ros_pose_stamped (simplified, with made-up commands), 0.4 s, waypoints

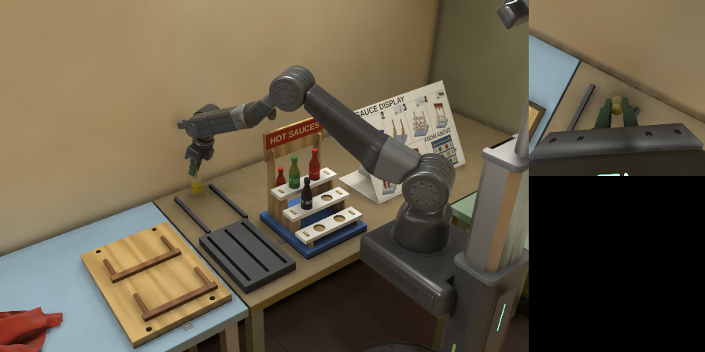R 770 333 916, 29 18 -94, 53 -85 0, 17. Base. Camera -660 986 1844, 71 -47 -53, -56 -83 -3
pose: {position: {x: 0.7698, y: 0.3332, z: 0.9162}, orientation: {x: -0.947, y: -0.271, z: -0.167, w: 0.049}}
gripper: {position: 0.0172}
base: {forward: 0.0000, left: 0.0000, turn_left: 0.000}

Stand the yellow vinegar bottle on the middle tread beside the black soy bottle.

pose: {position: {x: 0.7252, y: 0.3351, z: 1.0061}, orientation: {x: -0.947, y: -0.271, z: -0.167, w: 0.049}}
gripper: {position: 0.0004}
base: {forward: 0.0000, left: 0.0001, turn_left: 0.000}
